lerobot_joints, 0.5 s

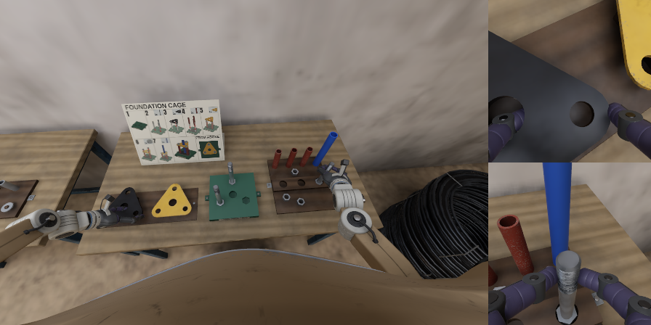R joints -11 15 -14 93 26 -30 108, 431 -387 143, 78 -29 -56, -35 -94 0, 14, tips 0 -17 145, 0 14 145. L joints 21 47 -57 46 -29 17 133, 356 433 22, 38 -36 -85, -50 -86 14, 64, tips 0 41 146, 0 -39 146. Torso joints 730. Base. Head -5 57. Camera 84 -5 774, 54 -5 -84, -9 -100 0
{"right_j1.pos": -11.1, "right_j2.pos": 14.6, "right_j3.pos": -13.8, "right_j4.pos": 92.7, "right_j5.pos": 26.3, "right_j6.pos": -29.5, "right_j7.pos": 108.5, "right_grip.pos": 11, "right_thumb_x.pos": 0.0, "right_thumb_y.pos": -17.2, "right_thumb_z.pos": 145.0, "right_index_x.pos": 0.0, "right_index_y.pos": 13.6, "right_index_z.pos": 145.1, "left_j1.pos": 21.3, "left_j2.pos": 47.2, "left_j3.pos": -56.6, "left_j4.pos": 46.3, "left_j5.pos": -29.3, "left_j6.pos": 16.6, "left_j7.pos": 133.1, "left_grip.pos": 50, "left_thumb_x.pos": 0.0, "left_thumb_y.pos": 41.4, "left_thumb_z.pos": 145.8, "left_index_x.pos": 0.0, "left_index_y.pos": -38.7, "left_index_z.pos": 146.2, "t1.pos": 729.8, "forward.pos": 0.0, "left.pos": 0.0, "turn_left.pos": 0.0, "pan.pos": -5.0, "tilt.pos": 57.1}

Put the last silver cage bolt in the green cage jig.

{"right_j1.pos": -15.4, "right_j2.pos": 17.0, "right_j3.pos": -16.3, "right_j4.pos": 107.8, "right_j5.pos": 24.2, "right_j6.pos": -37.5, "right_j7.pos": 103.7, "right_grip.pos": 0, "right_thumb_x.pos": 0.0, "right_thumb_y.pos": 1.9, "right_thumb_z.pos": 137.0, "right_index_x.pos": 0.0, "right_index_y.pos": -12.4, "right_index_z.pos": 132.1, "left_j1.pos": 20.9, "left_j2.pos": 47.5, "left_j3.pos": -56.3, "left_j4.pos": 47.0, "left_j5.pos": -29.0, "left_j6.pos": 16.4, "left_j7.pos": 133.2, "left_grip.pos": 38, "left_thumb_x.pos": 0.0, "left_thumb_y.pos": 18.0, "left_thumb_z.pos": 140.9, "left_index_x.pos": 0.0, "left_index_y.pos": -5.3, "left_index_z.pos": 137.7, "t1.pos": 729.8, "forward.pos": 0.2, "left.pos": 0.0, "turn_left.pos": 0.0, "pan.pos": -5.1, "tilt.pos": 57.0}
